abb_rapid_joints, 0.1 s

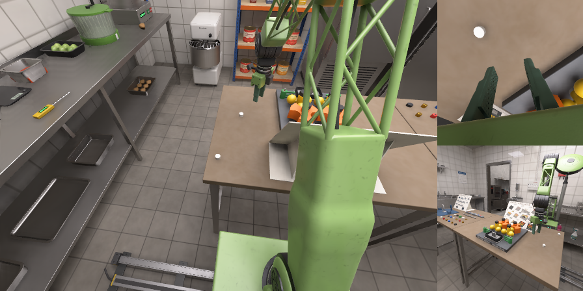R joints -9 30 109 -1 41 -50, 770 113 102, 0 -1 -100, 86 -50 0, 43. Torso joints 565. Base. Camera 16 205 622, 64 9 -77, 13 -99 0
MoveAbsJ [-9.2,29.7,109.4,-0.6,40.8,-50.1], vmax, fine, tool0;
g_MoveTo 43.1;
Set_torso [565.3];
Set_base [0.0,0.0,0.0];

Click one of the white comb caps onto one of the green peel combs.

MoveAbsJ [-12.7,30.7,111.0,-0.2,38.3,-46.9], vmax, fine, tool0;
Set_base [0.1,0.0,0.0];
